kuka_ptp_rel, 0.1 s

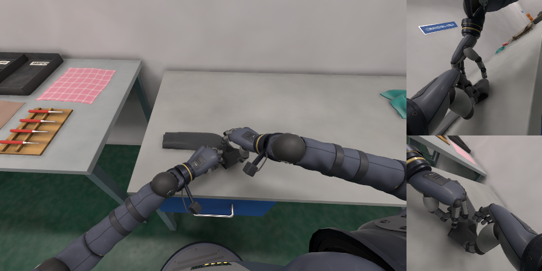R joints 21 65 -47 135 26 -51 43, 431 -185 856, 18 9 -98, 88 44 20, 61, tips 15 9 124, 21 84 126, 4 85 126, -12 85 122, -27 87 109. L joints 18 19 -58 107 32 -21 -6, 414 -143 828, 30 -60 -74, -33 67 -67, 0, tips 21 -44 80, 18 -47 124, 6 -43 74, -10 -40 66, -22 -38 60. Torso joints 670. Base. Head -12 52. Camera 124 -16 1374, 60 -13 -79, -21 -98 0

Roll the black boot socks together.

R: PTP_REL {A1 -0.52, A2 -0.25, A3 -0.28, A4 -0.40, A5 -0.64, A6 0.19, A7 -0.03}
R: GRIP(60.3)
